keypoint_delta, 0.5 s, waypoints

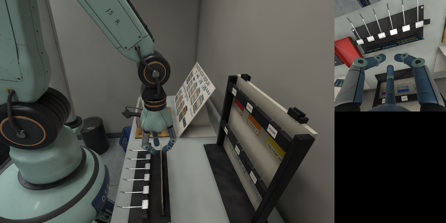R -37 362 374, 0 100 0, 68 0 74, 24, tips 0 -20 147, 17 10 147, -17 10 147. Base. Camera 530, -1 53 85, 100 2 0

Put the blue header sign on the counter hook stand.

R506547502494500522511499477t500500500i500501500m500500500 B500500500
